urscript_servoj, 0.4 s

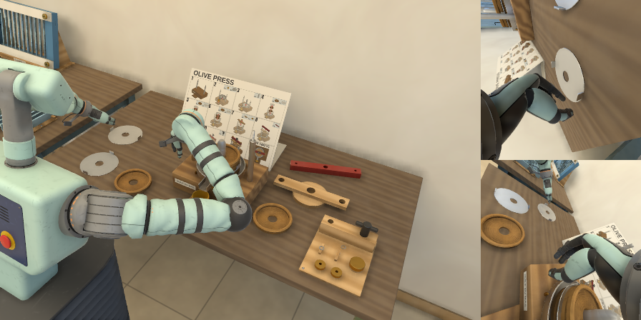R joints 63 63 -26 122 104 -91 43, 500 -144 946, 4 5 -100, 66 75 6, 20, tips 12 23 105, 20 56 105, 5 56 106. L joints 68 78 -65 95 92 -27 -56, 649 311 826, 69 22 -69, -19 97 11, 10, tips 13 -23 104, 13 -55 105, 6 -36 62. Torso joints 152. Base. Camera -311 -760 1720, 71 34 -62, 46 -88 5
servoj([1.1001, 1.1000, -0.4590, 2.1264, 1.8168, -1.5796, 0.7447]) # right
rq_move(192) # right
set_thumb([0.012, 0.023, 0.105]) # right
set_index([0.020, 0.056, 0.105]) # right
set_middle([0.005, 0.056, 0.106]) # right
servoj([1.1836, 1.3658, -1.1346, 1.6574, 1.6021, -0.4663, -0.9853]) # left
rq_move(222) # left
set_thumb([0.013, -0.023, 0.104]) # left
set_index([0.013, -0.055, 0.105]) # left
set_middle([0.006, -0.036, 0.062]) # left
set_torso([0.152])
set_base([0.000, 0.000, 0.0000])

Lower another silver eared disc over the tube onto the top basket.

servoj([1.1842, 0.9826, -0.5997, 2.0999, 1.7458, -1.6279, 0.8367]) # right
servoj([1.1816, 1.3649, -1.1352, 1.6570, 1.6013, -0.4639, -0.9869]) # left
rq_move(223) # left
set_middle([0.006, -0.035, 0.062]) # left
set_torso([0.153])
set_base([0.000, 0.000, 0.0003])
